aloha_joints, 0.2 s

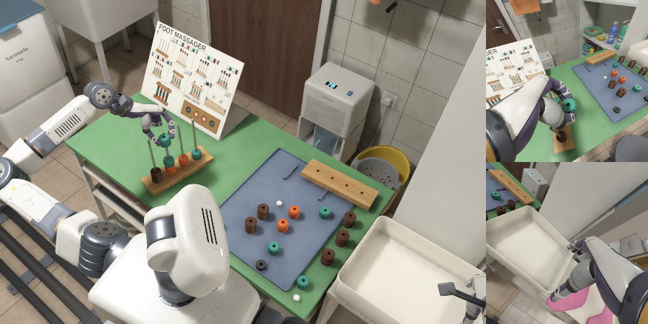R joints -33 69 76 117 86 -97 7, 354 -518 272, 0 0 -100, 100 0 0, 96, tips 15 -12 123, 21 106 124, 4 106 125, -13 107 122, -28 104 102. L joints 61 88 -47 104 119 -65 7, 473 358 248, -14 -48 -87, -96 29 0, 29, tips 15 -23 124, 23 -67 126, 6 -68 125, -10 -42 56, -22 -42 51. Torso joints 672. Base. Camera -203 -269 1186, 57 31 -76, 48 -88 0
[1.064, 1.530, -0.817, 1.822, 2.072, -1.141, 0.128, 0.30, 0.015, -0.023, 0.124, 0.023, -0.067, 0.126, 0.006, -0.068, 0.125, -0.010, -0.042, 0.056, -0.022, -0.042, 0.051, -0.572, 1.212, 1.319, 2.035, 1.498, -1.696, 0.116, 1.00, 0.015, -0.012, 0.123, 0.021, 0.106, 0.124, 0.004, 0.106, 0.125, -0.013, 0.107, 0.122, -0.028, 0.104, 0.102, 0.672, 0.000, 0.000, 0.000]

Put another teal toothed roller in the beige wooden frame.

[1.060, 1.571, -0.802, 1.709, 2.152, -1.223, -0.002, 0.15, 0.016, -0.038, 0.121, 0.022, -0.060, 0.124, 0.006, -0.060, 0.123, -0.011, -0.042, 0.056, -0.021, -0.042, 0.051, -0.573, 1.212, 1.319, 2.035, 1.498, -1.696, 0.117, 1.00, 0.015, -0.012, 0.123, 0.021, 0.106, 0.124, 0.004, 0.106, 0.125, -0.013, 0.107, 0.122, -0.028, 0.104, 0.102, 0.672, 0.000, 0.000, 0.000]
